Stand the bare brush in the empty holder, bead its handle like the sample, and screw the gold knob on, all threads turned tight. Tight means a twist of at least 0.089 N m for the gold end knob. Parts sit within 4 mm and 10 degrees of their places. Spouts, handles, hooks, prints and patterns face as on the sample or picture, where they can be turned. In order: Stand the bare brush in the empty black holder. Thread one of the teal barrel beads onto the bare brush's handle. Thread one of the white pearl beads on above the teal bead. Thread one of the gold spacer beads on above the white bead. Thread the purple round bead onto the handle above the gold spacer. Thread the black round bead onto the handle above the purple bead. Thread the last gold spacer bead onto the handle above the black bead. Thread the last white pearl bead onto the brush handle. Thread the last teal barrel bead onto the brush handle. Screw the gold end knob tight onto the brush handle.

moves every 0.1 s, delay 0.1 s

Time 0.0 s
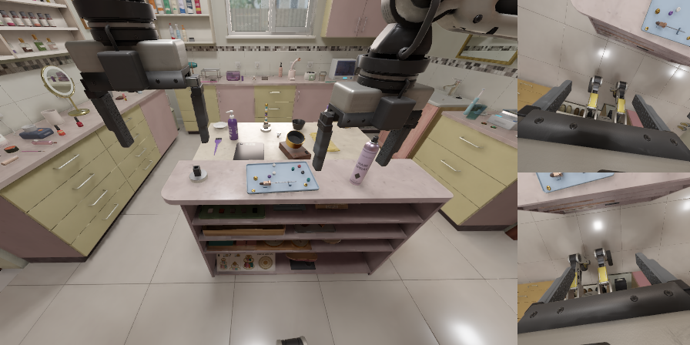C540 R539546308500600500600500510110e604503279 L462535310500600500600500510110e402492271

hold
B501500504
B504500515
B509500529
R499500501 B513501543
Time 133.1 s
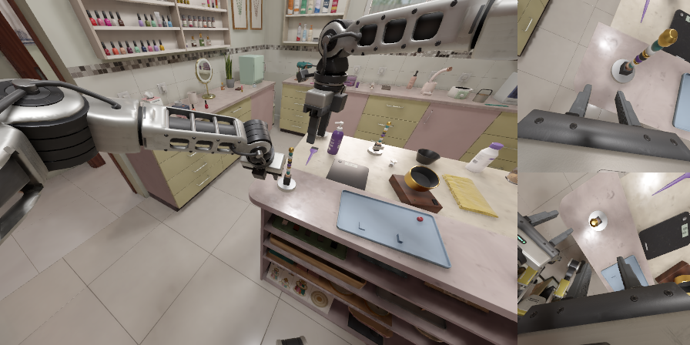C539 R541558358500600501569500572047e581496298 L507589357517587546594500465044e436520299

R500501500 L494495499498500501500
hold
L500501500
hold
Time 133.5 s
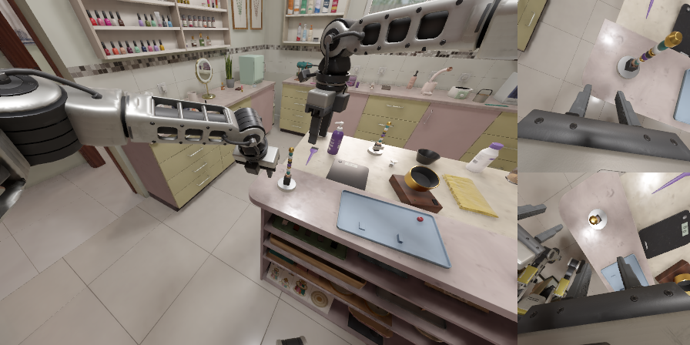C539 R541558358500600500569500572047e581496298 L504586356516589543594500465044e434519299

hold
hold
hold
hold
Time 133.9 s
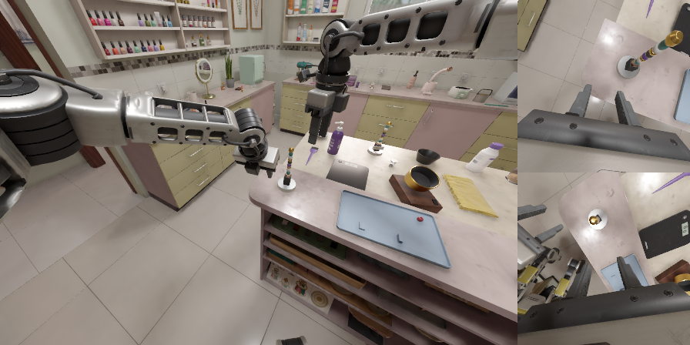C539 R541558358500600500569500572047e581496298 L503587355516589543594500465044e434519299

hold
hold
hold
hold
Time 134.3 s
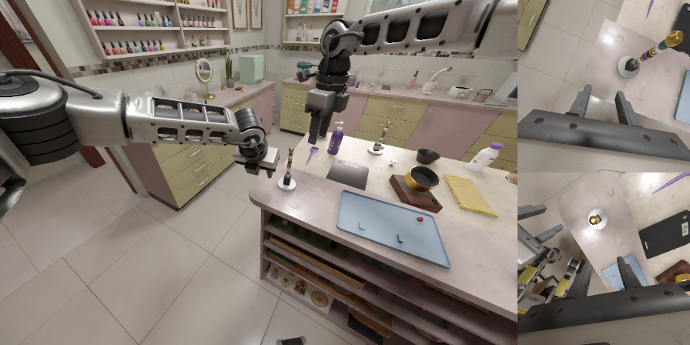C539 R541558358500600500569500572047e581496298 L503587355516589543594500465044e434519299

done
